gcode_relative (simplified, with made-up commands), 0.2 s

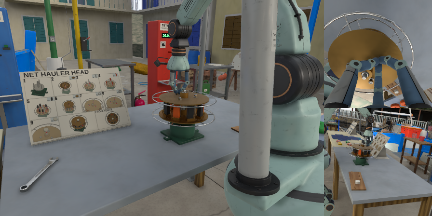R 420 -15 194, 0 0 -100, 28 -96 0, 0, tips 0 -5 143, 8 4 145, -8 6 145. Base. Camera -271 539 403, 78 -54 -31, -56 -83 2

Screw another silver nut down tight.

G91 G1 X0.1 Y0.0 Z1.5 A0.0 B0.0 C0.0 S18.7
M100 (thumb) 0.0 -4.4 3.5
M100 (index) 4.3 2.4 4.5
M100 (middle) -3.5 1.8 5.2
